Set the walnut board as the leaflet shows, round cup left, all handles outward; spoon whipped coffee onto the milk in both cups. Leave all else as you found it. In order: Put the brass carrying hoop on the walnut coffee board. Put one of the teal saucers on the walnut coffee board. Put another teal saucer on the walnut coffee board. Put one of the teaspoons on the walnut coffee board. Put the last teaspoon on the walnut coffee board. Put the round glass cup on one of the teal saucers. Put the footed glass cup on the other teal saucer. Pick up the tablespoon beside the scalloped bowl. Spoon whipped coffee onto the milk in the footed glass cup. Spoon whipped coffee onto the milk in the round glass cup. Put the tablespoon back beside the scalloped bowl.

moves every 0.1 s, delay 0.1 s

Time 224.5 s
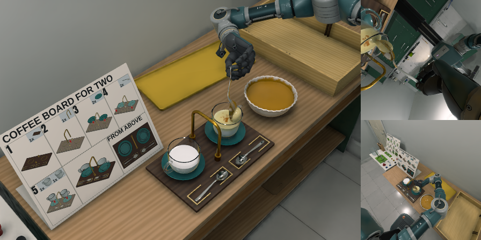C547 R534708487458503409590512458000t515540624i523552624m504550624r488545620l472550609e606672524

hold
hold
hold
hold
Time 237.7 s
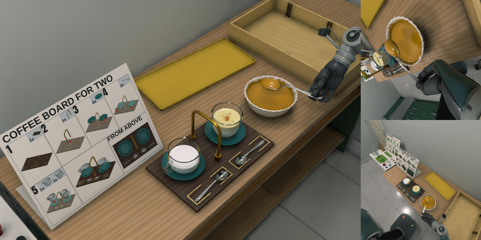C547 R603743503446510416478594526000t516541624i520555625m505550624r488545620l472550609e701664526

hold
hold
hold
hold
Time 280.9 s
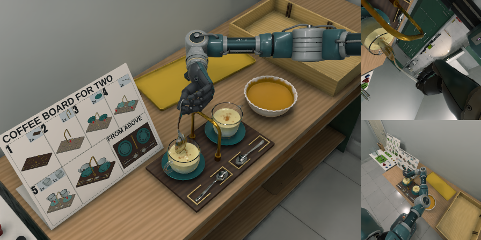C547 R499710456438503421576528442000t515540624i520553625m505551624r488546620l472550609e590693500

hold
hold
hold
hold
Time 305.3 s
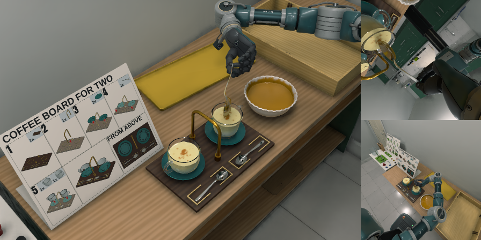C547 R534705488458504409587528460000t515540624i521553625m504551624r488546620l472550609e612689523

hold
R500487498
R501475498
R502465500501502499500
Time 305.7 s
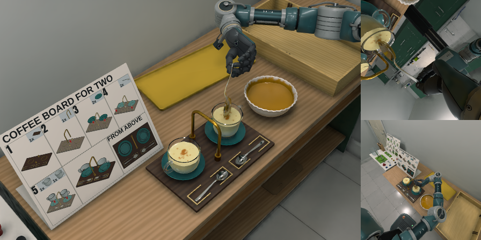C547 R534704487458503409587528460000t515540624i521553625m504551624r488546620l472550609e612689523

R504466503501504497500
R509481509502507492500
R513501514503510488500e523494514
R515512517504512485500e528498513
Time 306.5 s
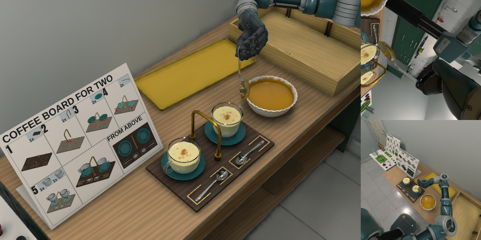C547 R541698498441523423580509441000t515540624i521553625m504551624r488546620l472550609e628683532

R514513516505513485500
R514513516505513485500
R513512516504513485500
R513512516504513485500
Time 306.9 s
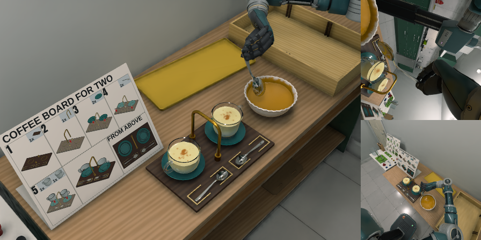C547 R546705505434541437568497427000t515540624i521553625m504551624r488546620l472550609e638682536

R513512516504513485500
R513512515504513485500
R512512515504513485500
R512512516505513485500
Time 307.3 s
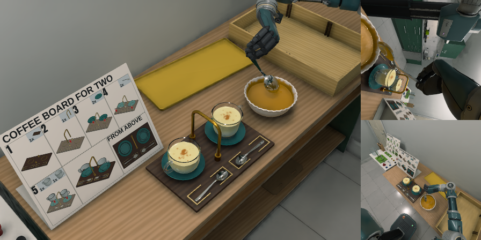C547 R552711513434558452552488415000t515540624i521553625m504551624r488546620l472550609e647679537

R512512516505513485500
R512513516504513485500
R511513516504513485500
R511513516504513485500
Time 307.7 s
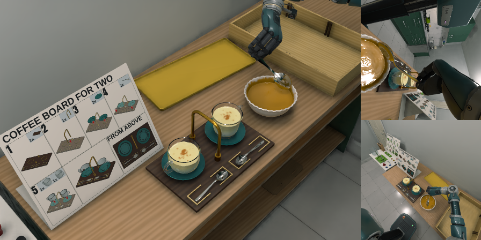C547 R557717521440573468532484406000t515540624i521553625m504551624r488546620l472550609e652677538

R511512516505513485500
R512513516505513484500
R511513516504514485500
R511513517504514485500
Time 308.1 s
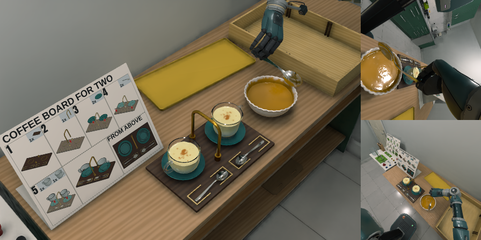C547 R562723529453587482510485402000t515540624i521553625m504551624r488546620l472550609e656674539

R511514517504513485500
R511514518505513485500
R511515518505513485500
R511514518504513485500
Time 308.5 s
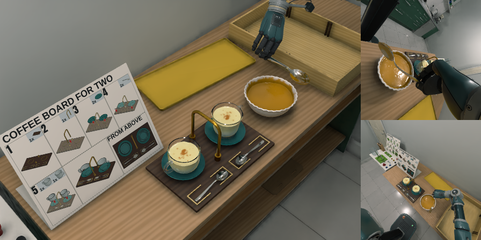C547 R567729538470595495488491401000t515540624i521553625m504551624r488546620l472550609e656672539

R512515518504513485500
R512515519504513485500e492495501
R512516519505513485500
R511516520505513484500
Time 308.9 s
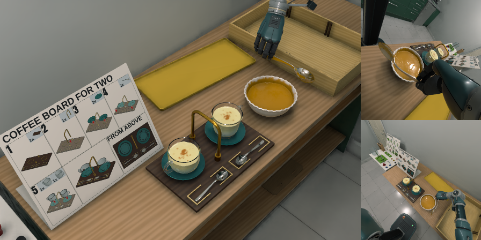C547 R573736546491600504469501405000t515540624i521553625m504551624r488546620l472550609e655671539

R512517520504513484500
R512517520504513485500
R512518519504513486500
R510520516504510488500
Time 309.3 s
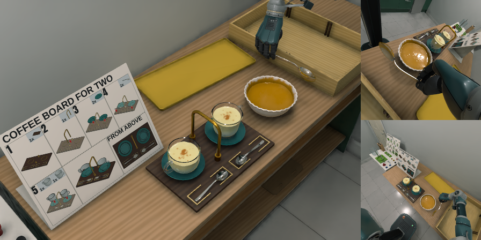C547 R579743556514599509453515413000t515540624i521553625m504551624r488545620l472550609e650670539

R507524511503507492500
R503526504502504496500t499520491m501493497
R502527500
R501524498
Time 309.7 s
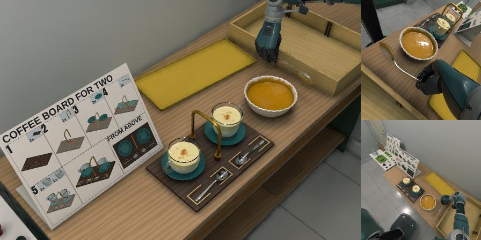C547 R582753561528596510445524420000t515540624i521553625m504551624r488545619l472550609e645674538

R500520498
R500511498
hold
R500499499500500500500
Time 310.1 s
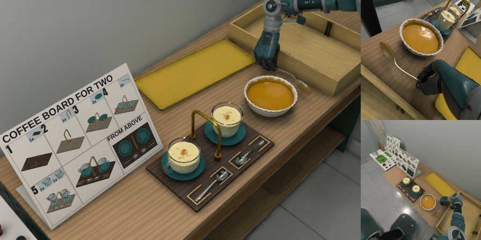C547 R582762561528596510446524420000t515540624i521553625m505551625r488545619l472550609e642678537

hold
R500499498
hold
hold
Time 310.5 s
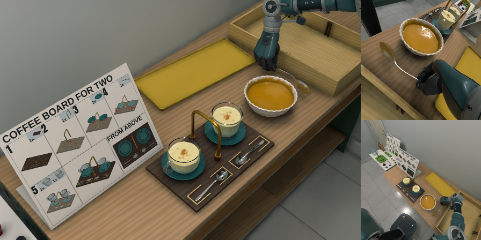C547 R582762561528596510446524420000t515540624i521553625m505551625r488545619l472550609e642678537

hold
hold
R501498498
hold
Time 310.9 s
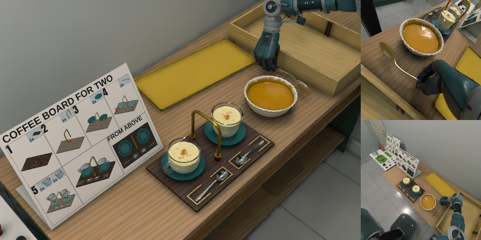C547 R582762561528596510446524420000t515540624i521553625m505551625r488545619l472550609e642678537

R500498499
hold
hold
hold
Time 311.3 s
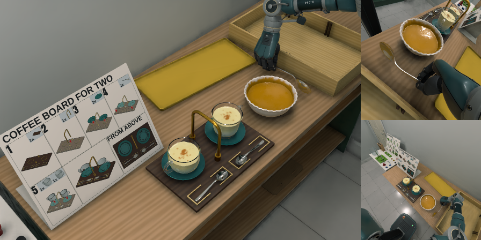C547 R582761561528596510446524420000t515540624i521553625m505551625r488545619l472550609e642678537

R500504500
R500510501
R500512501
R500511500
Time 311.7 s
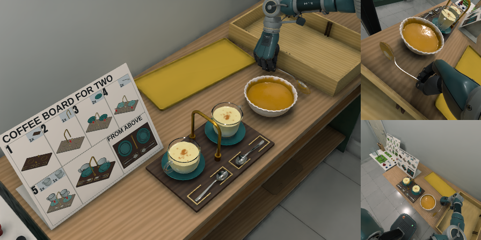C547 R582763562528596510446524420000t515540624i521553625m505551625r488545619l472550609e641680537

R500509499
R500507498
R500504498
hold
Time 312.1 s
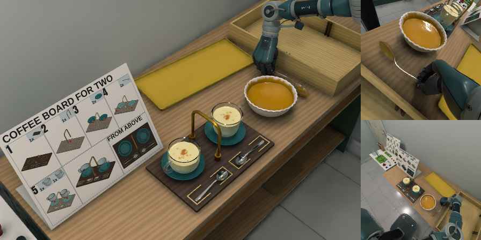C547 R582768563528596510446524420000t515540624i521553625m505551625r488545620l472550609e638682536

Rt500520491r501499500
hold
Rt500515494i499491496m500495497r500499500
Rt500505498i500497499m500498499
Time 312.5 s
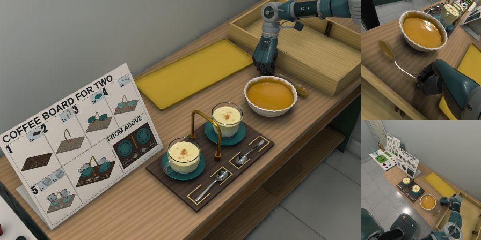C547 R582768563528596510446524420000t515540624i521553625m505551625r488546620l472550609e638682535

Rt500499500i500501500m500501500r500500499l500501500
Rt500499500i500501500r500502499l500502500
Rt500499500i500502500m500502500r500503500l500503500
Rt500498500i500502500m500503500r499503500l500503500
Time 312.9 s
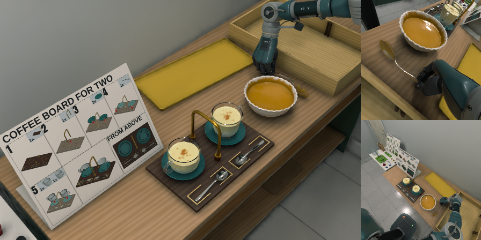C547 R582768563528596510446524420000t516538624i522555625m505552625r488546620l472551609e638682535

Rt499495500i500506500m500508500r499508501l499507500
Rt499488500i500513500m500512500r500513501l499515500
Rt499485500i499516500m500512500r500517501l500519500
Rt500489500i499510500m499512500
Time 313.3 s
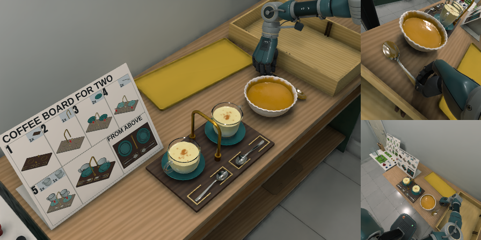C547 R582768563528596510446524420012t515533624i522561625m505559625r487554620l472559610e638682535

Rm499511501r500511501
Rm499509501r500507501
Rm499508501l500501500
Rr500505501
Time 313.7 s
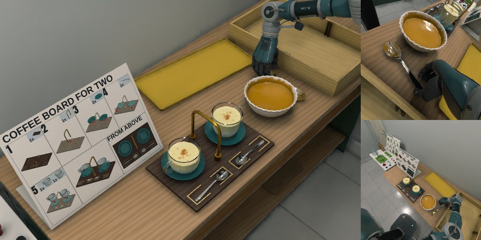C547 R582768563528596510446524420032t515522624i521571625m504569624r487568621l472573609e638682535

Rm500506502
Rr500505501
hold
Rm500505502
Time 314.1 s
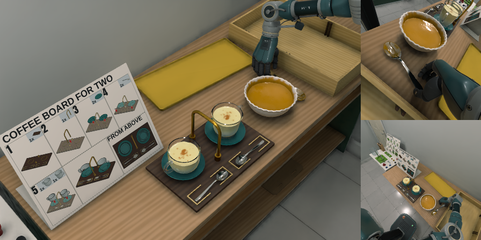C547 R582768563527596510445524420035t515522624i521571625m504572624r488571621l472574609e638682535

Rr500504501
R501500497m500505503
R500493497r499504501
R500483498
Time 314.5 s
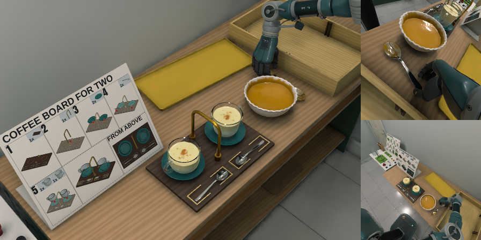C547 R582767563527596510445524420035t515522624i521571625m504572625r488572622l472574609e638682536

R500468499m500501500r500499500
R501456499m500496498r500497499
R501448498
R501445498m500496499
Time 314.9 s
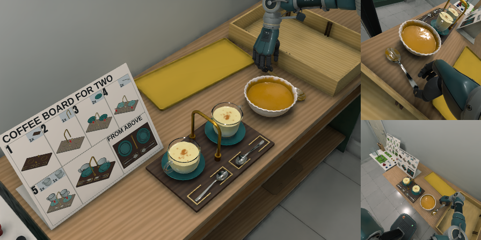C547 R582756563528596510446524420036t515522624i521571625m504575626r487574622l472574609e643676538

R500446499
R500451499m500499500
R500463498
R500475498e499486501
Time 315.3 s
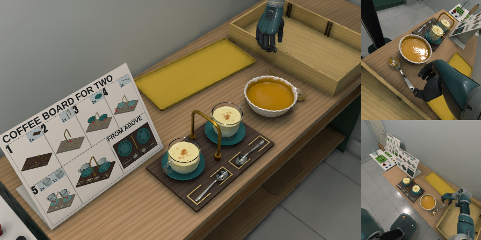C547 R582735563527596510445524420034t515522624i521571625m504571625r487572621l472574609e648666540

R500487499e498493500
Re496497500
hold
R500499498
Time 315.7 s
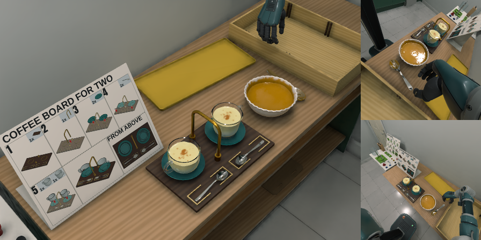C547 R582728563528596510445524420034t515522624i521571625m504571625r487572621l472574609e648663540

hold
R501499498
Rt504502500i501504501m500501500
Rt529516498i502524500m500512503r500505501l500501500
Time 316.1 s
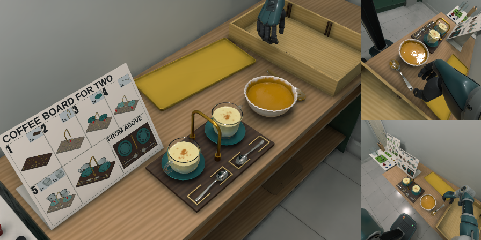C547 R582728563528596510445524420034t515522624i521571625m504571625r487572621l472574609e648662540

Rt548536485i503546492m500535503r499520502l497508499
Rt547554469i504557479m500563490r497552492l494521495
Rt521562456i504545476m500561480r496563478l490536486
Rt494552461i503526481m501545475r497545479l492535482
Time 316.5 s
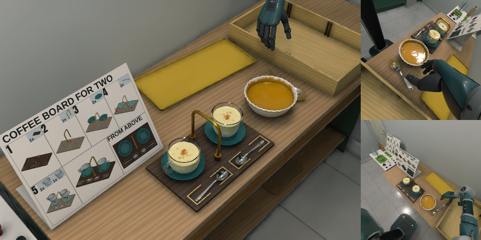C547 R582728563528596510445524420043t562553612i524615619m504607629r486595623l470582608e649662540

Rt485531477i501512489l494527481
Rt493509493i499501499m500507494
Rt497493506i493478518m499480514r500492507l499504496
Rt494478513i491445529m499432519r502452518l501485511
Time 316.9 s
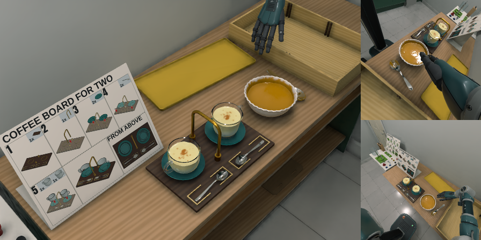C547 R582728563528596510445524420028t558603574i526641600m505651604r483640603l461620588e649662540

Rt483465513i492419522m501401488r505411497l509441514
Rt471456503i497430507m502418459r507414460l516421485
Rt471462494m502460456r506449450l514439463
Rt480476495i501485497l510475461
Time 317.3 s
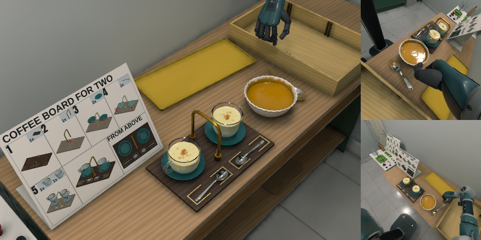C547 R582728563528596510445524420000t543570588i516564628m505553602r487553603l467563600e649662540

Rt491489497i500496499l504497481
Rm500499498r500500494l501500493
R500504499500502501500t498498499i500498499m500500495
R501513500501505502500t498498498i500501500r500501497
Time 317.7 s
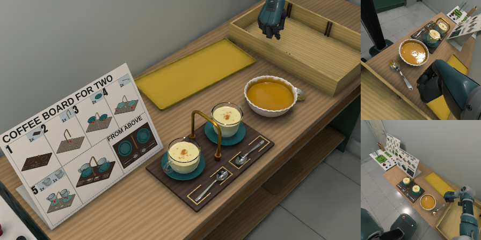C547 R582728563528596510445524420000t523546582i517549625m506544579r490539569l478539561e649662540

R502524502501509503500i500499500
R502533503501513504500t499499499i500497499
R503538504501515504500i500497499
R503539504501514504500i500499500
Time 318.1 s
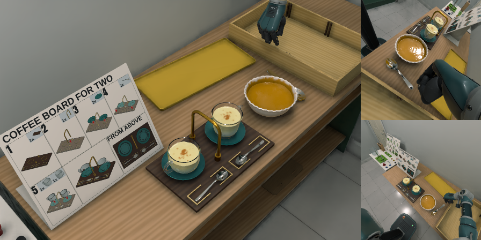C547 R582737564525597507435522427000t521544580i517548625m506544574r490540566l478539560e651666540

R502538502501511504500
R501537500
R500535499501502501500
R499533498
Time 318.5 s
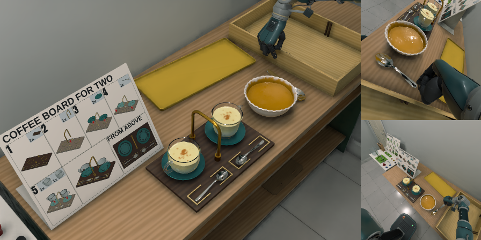C547 R583753566522598504424520438000t521544580i517547624m506544574r490540566l478539560e653674539

R500529498
R501521498
R501514499
R500510499
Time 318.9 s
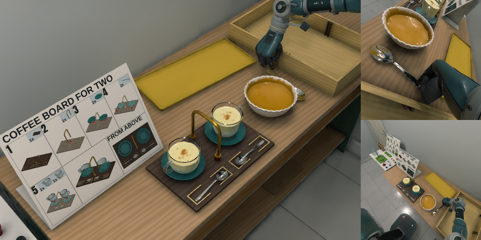C547 R583766566522598505424520438000t521544580i517547624m506544574r490540566l478539560e649680537

R500506498
R500502498
Ri500501500
Ri500502501
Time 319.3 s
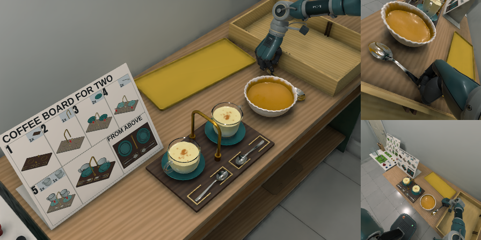C547 R583769566521598505424520438000t521544580i517546624m506544574r490540566l478539560e647682537

Ri500501500
R500501498i499502501
R499502497
R499503497
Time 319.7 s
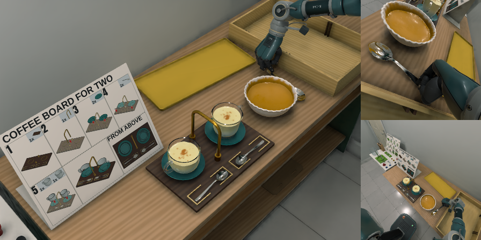C547 R583769566521598505424520438000t521544580i518546624m506544574r490540566l478539560e647682537

hold
Ri499505502
Ri499507502
hold
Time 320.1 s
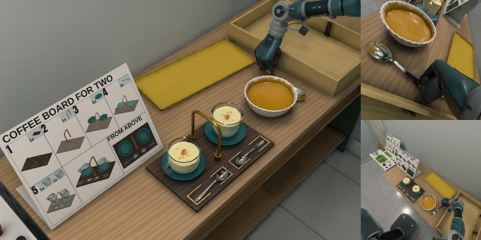C547 R582769565521598505424520438000t521544580i518543623m506544574r490540566l478539560e647682537

R500501496
R498501493i499506502
R497501491i499507502
R497501490
